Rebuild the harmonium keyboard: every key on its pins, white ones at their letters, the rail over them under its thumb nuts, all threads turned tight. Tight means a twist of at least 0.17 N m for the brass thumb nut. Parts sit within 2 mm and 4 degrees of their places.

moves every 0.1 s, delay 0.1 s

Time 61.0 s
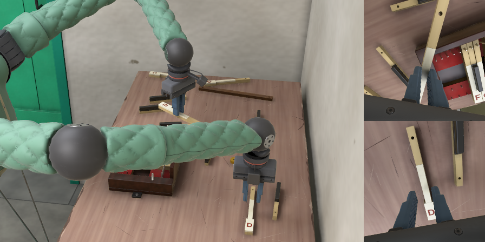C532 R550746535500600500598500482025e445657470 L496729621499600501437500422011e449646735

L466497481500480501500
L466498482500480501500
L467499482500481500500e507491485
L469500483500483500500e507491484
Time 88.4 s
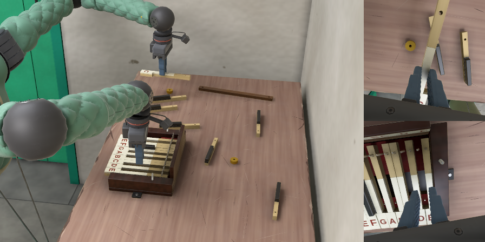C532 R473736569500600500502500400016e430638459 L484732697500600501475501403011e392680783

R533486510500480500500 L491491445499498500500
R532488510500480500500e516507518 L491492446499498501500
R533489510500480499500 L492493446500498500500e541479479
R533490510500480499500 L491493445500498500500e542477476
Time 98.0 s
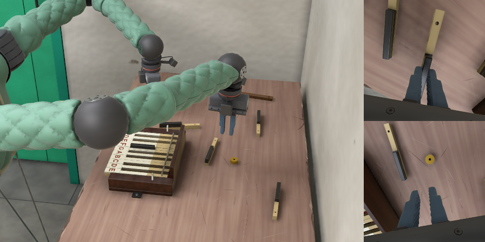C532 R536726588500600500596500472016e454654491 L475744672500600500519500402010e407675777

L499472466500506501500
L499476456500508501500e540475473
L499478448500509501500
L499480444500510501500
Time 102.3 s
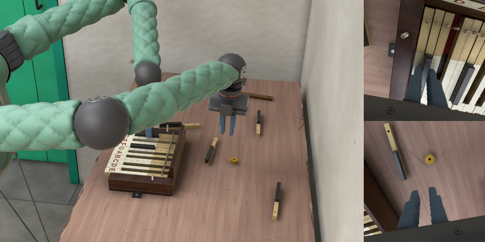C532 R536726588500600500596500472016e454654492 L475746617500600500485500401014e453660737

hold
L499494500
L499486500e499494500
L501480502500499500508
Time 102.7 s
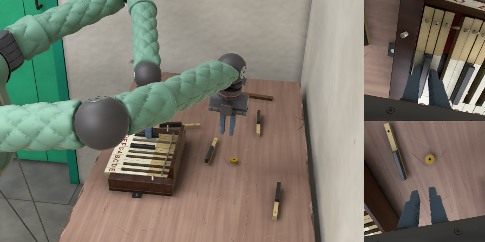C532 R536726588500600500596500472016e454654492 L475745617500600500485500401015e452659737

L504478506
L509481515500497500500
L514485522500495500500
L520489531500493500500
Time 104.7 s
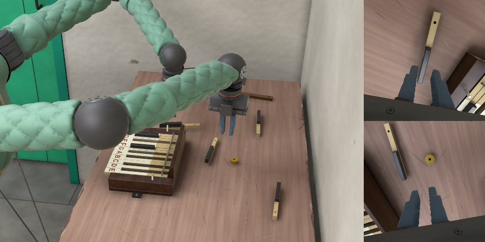C532 R536726588500600500596500472016e454654492 L494744646500600500507500400023e436664755

L500513499
L499514498
L499515498
L499512499500500499500
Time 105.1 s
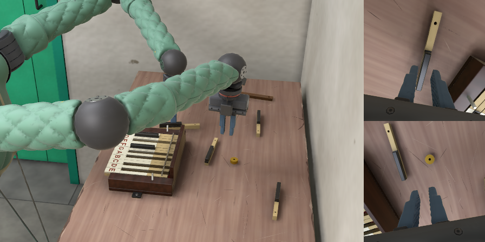C532 R536726588500600500596500472016e454654492 L495750645499600500507500400023e438666755

L499509500
L499506499
L499502499
L499500499
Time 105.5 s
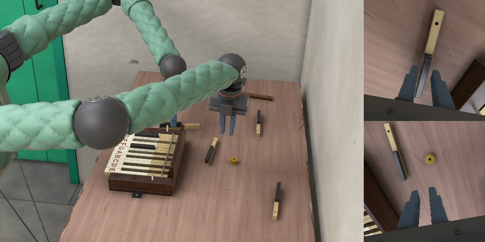C532 R536726588500600500596500472016e454654492 L495754645500600500507500400023e438668754

hold
L499499499500500500477
hold
hold
hold
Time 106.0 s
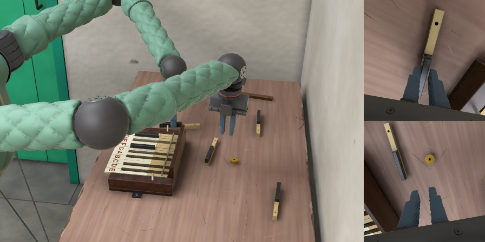C532 R536726588500600500596500472016e454654492 L495754645500600500507500400010e438668754

hold
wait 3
L499489499
L499480499e502492496
L496471494500501500500
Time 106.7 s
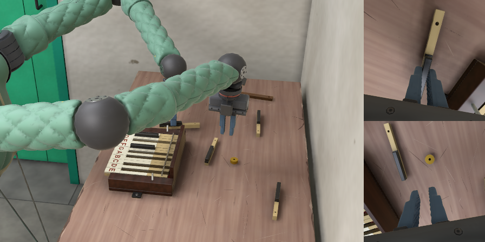C532 R536726588500600500596500472016e454654492 L495751645500600500507500400010e438666755

L492466488500502500500
L488462481501503500500
L485462474501504501500
L481467466500506501500e517482477
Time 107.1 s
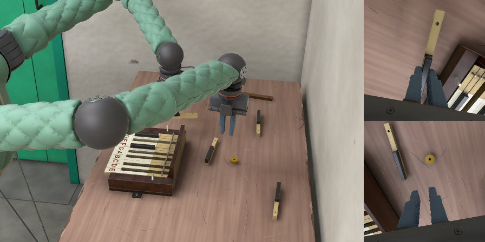C532 R536726588500600500596500472016e454654492 L491736638500600500503500400010e439660752

L478472460500507501500e519480475
L475477457500508501500
L475482457500507502500
L478490463500506502500
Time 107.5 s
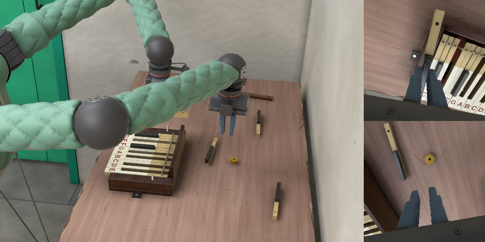C532 R536726588500600500596500472016e454654492 L482727622498600501492500400010e447652741

L481496468500506501500e519494475
L485502476500505501500
L488505482
L492509488499502500500
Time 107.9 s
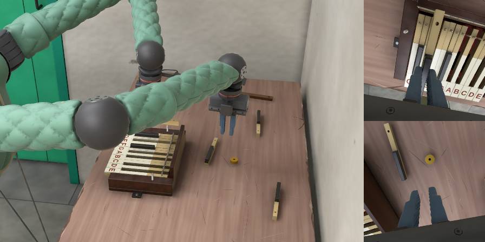C532 R536726588500600500596500472016e454654492 L476728612497600501486501401010e453650732

L496511493
L497512497
L498511498
L499508499
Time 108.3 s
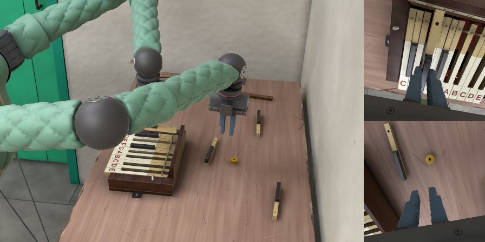C532 R536726588500600500596500472016e454654492 L475733610497600500485500401010e454652731

L499504499
L499501499
hold
hold
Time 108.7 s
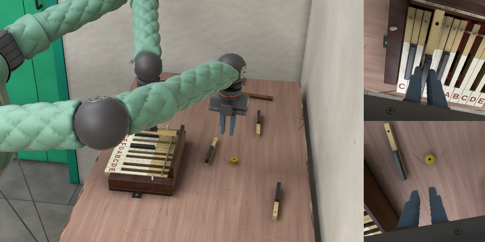C532 R536726588500600500596500472016e454654492 L475735610497600500485500401010e455653731

L499501500
L498503500
L498507500
L499509499e505506495
L499509499e505505495
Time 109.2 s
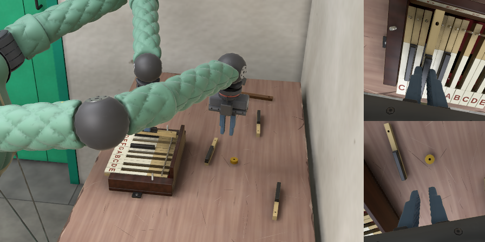C532 R536726588500600500596500472016e454654492 L475737610497600500485500401010e455654731

L499507499
L498506499
L498507499
L499507499
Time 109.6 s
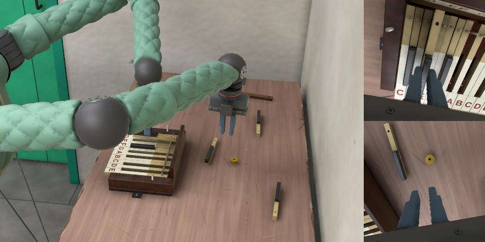C532 R536726588500600500596500472016e454654492 L474741610497600500485500401010e456656730

L499506499
L499505499
L498505499500500499500
L498506499500500498500
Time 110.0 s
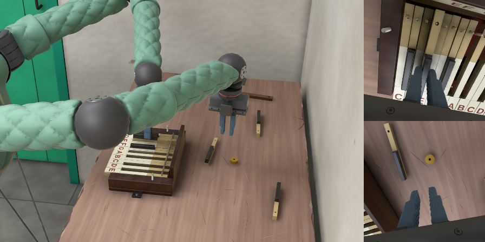C532 R536726588500600500596500472016e454654492 L475744610497600500485500401010e457657730

L499506499500500498500
L499504499
L499502499500500499500
L499500499
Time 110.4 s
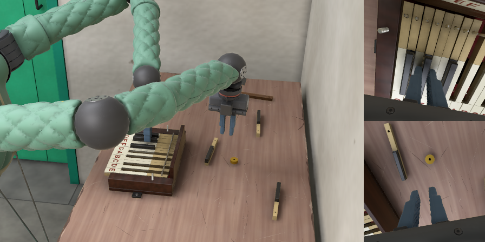C532 R536726588500600500596500472016e454654492 L474746610499600500485500401010e457658730

hold
hold
L498499499500500500510
L498499499500500500505
hold
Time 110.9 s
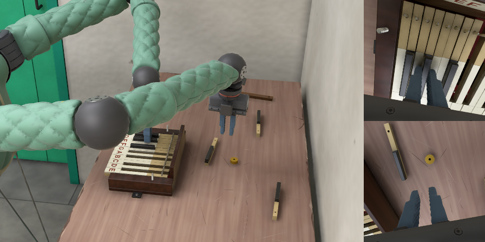C532 R536726588500600500596500472016e454654492 L474747610500600500485500401020e457658730

hold
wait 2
L499494500
L499487499
R497500502 L500482503
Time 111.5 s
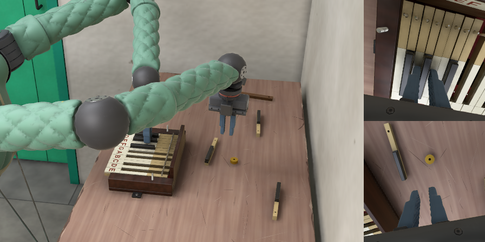C532 R536726588500600500596500472016e454654492 L474746610500600500485500401015e457657730

R494504506 L501482509500499500500e492495510
R489509512500499500506 L502484520500497500500e486497517
R485513517 L504485529500496500500e481501525
R483515521 L506486539500495500500e475507534
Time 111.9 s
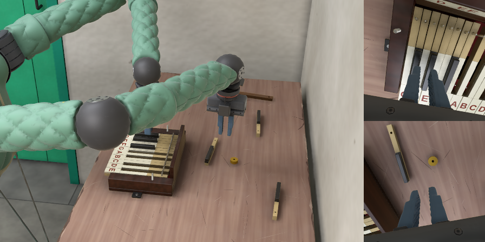C532 R533729592500600500596500473016e455655494 L475739616500600500488500401015e450655738

R481518523 L508487549500494500500e468509539
R482519521 L508488556500493500500e463512541
R486518516 L508488557501493500500e462514540
R490516510 L509489557501493500500e462515537
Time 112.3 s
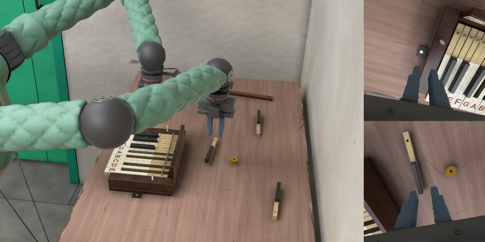C532 R526737601500600500596500473022e457658497 L479734636500600499496499400015e434659756

R494516505 L509490557501493500500e462516534
R497512502 L509489556500492500500e462517531
R498508500 L509490557501492500500e463517528
R499503499 L509490557501493500500e464517525
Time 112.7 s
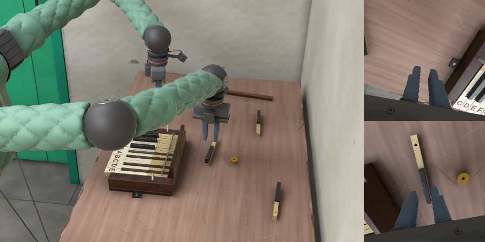C532 R524743603500600500596500473022e458661498 L483731660499600499507499400015e417666770

L509491558501493500500e466518522
R499498499 L508492553500493500500e470517518
L507492546501494500500
L506493536501496499500
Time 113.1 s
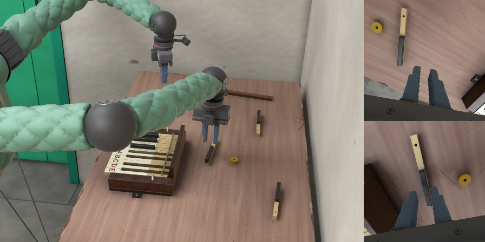C532 R524744604500600500596500473022e458661498 L487728683499600499517499401015e402673779

L504494527501497499500
L503495518500498500500
L501495511500498500500
L500496505
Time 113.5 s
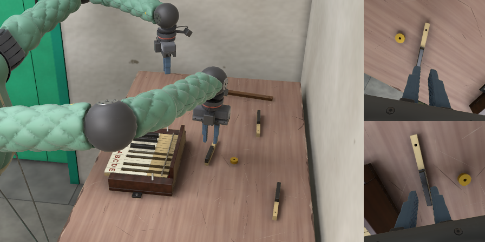C532 R524744603500600500596500473022e458661498 L489726694500600499521499402015e397676781

hold
hold
hold
hold
R499503499500501499500
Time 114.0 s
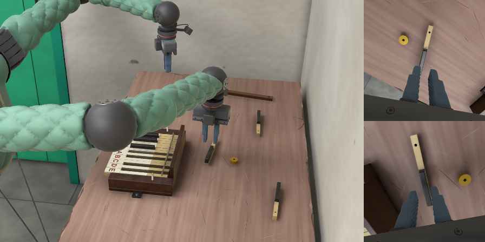C532 R524744603500600500596500473022e458661498 L489726695500600500521500402015e397676781

R499508499
R499513499
R499515499
R499515498500501500500
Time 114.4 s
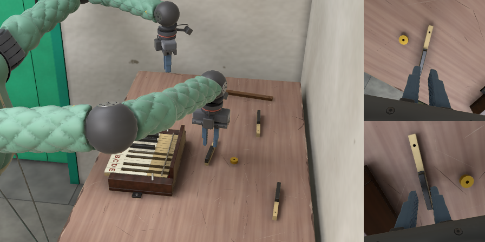C532 R525749603500600500596500472022e459663498 L489726695500600500521500402015e397676781

R499512498
R499508499
R498505499
R499503499
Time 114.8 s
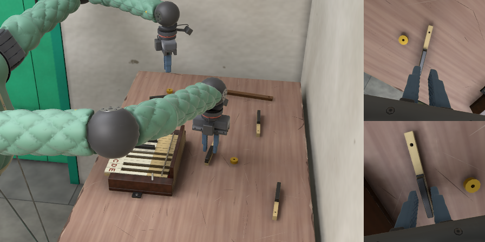C532 R525753603500600500596500471022e459666498 L489726695500600500521500402015e397676781

R499501499
hold
R499498499500500500478
R499498499
hold
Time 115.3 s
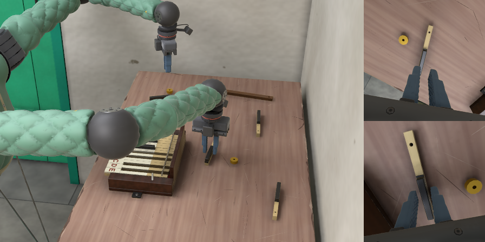C532 R525754603500600500596500471022e459666499 L489726695500600500521500402015e397676781

hold
hold
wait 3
R499491500 L499504499
R498482499e500494505 L498510499501500500508
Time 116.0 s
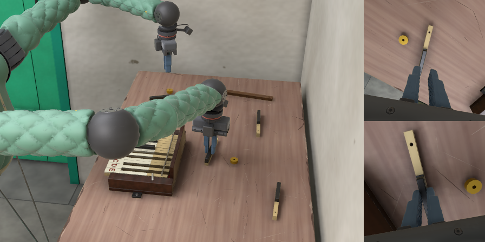C532 R525753603500600500596500471010e459666499 L489726695500600500521500402015e397676781

R495472497500502500500e498488502 L494515499
R492467495500505500500e496484499 L490518498500500500500
R487466492500509500500 L488521497
R483465490500512500500 L488523497
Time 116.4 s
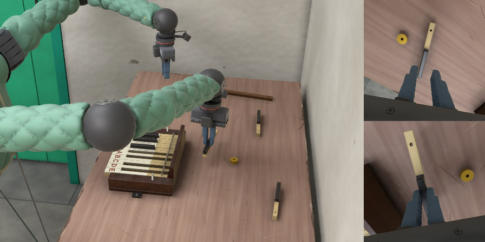C532 R522741601500600500594499465010e456657496 L486734694500600500521500402023e396679782

R478469487500515501500 L490521497
R475470484500518501500 L493519498
R472475483499519501500 L497513498
R472479484499520500500 L499506499e505496498
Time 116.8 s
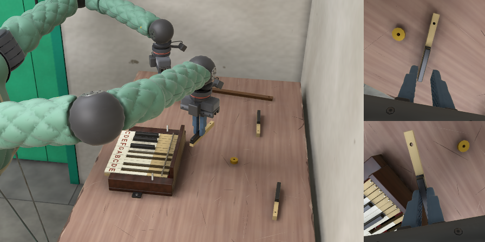C532 R512730596500600499582500443010e451649488 L484743694500600500521500402023e394681783

R472484484500520500500 L499502499
R472487483500520501500
R472490483500519501500
R472493484500519501500e489488488
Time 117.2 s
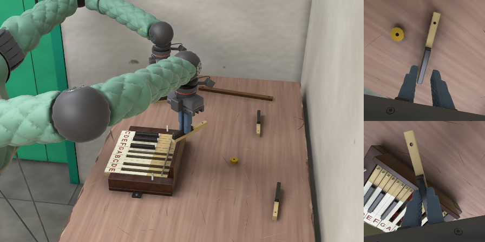C532 R501725589499600499563500423010e445642479 L484744694500600500521500402023e394680783

R472495483500520501500e489489488
R472496483500520501500 L499498500
R472497483499520501500
R472498484499519501500
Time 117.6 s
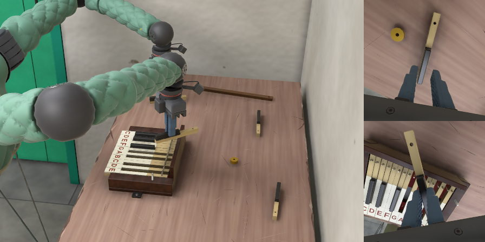C532 R490724583498600499539500408010e438636472 L484744694500600500521500402023e394680783

R472499484500520500500
R472500483500520500500
R472501483500519501500
R472502484500519501500
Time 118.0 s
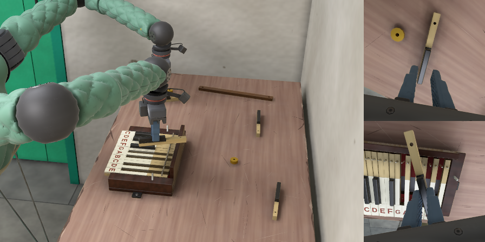C532 R479724576498600499512500401010e432633465 L484743694500600500521500402023e394680783

R475504485500518501500e490495489
R479505488500515500500
R484506491500511500500
R488508493500508500500
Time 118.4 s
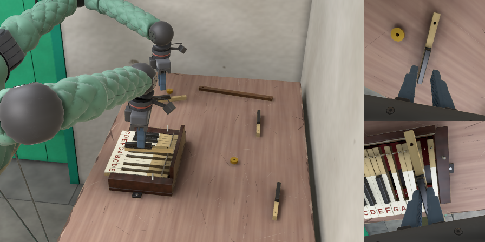C532 R470727572497600500490500401010e427630460 L484744694500600500521500402023e394680783

R492510495500505501500
R495512496
R497513498500501500500
R498512499
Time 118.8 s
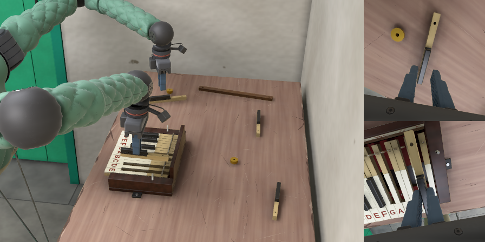C532 R468732570497600500485500401010e427633459 L484744694500600500521500402023e395680783

R499508500
R499504499
R499501499
hold
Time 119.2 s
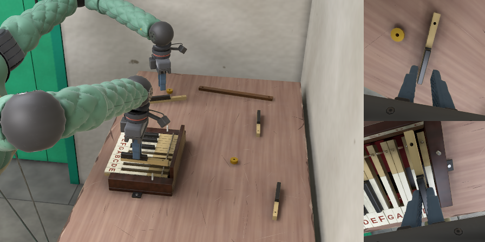C532 R468735570497600500485500401010e428634459 L484744694500600500521500402023e394680783

hold
R498501499 L499503499
R498504499 L499508499
R498507500 L499513499
R499509500 L500514499
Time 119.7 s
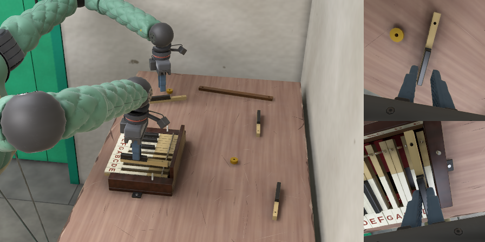C532 R468736570497600500485500401010e429635460 L484746694500600500521500402023e395681783

R499509499e506505505 L500514499
R499508499 L499512499
R499506499 L498509499
R498506499 L499505499
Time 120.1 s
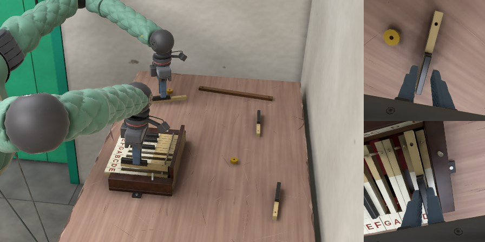C532 R468740570497600500485500401010e430636461 L484752694500600500521500402023e395682782

R498506499 L499502499
R498506499 L499500499500500499477
R498506499
R498507500500500499500
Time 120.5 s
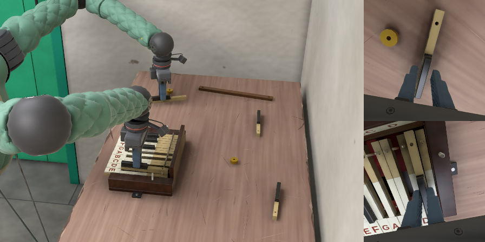C532 R468743570497600500485500401010e431637461 L484754693500600500521500402010e395682782

R498507500
R498506499500500499500
R499504499500500499500
R499503499
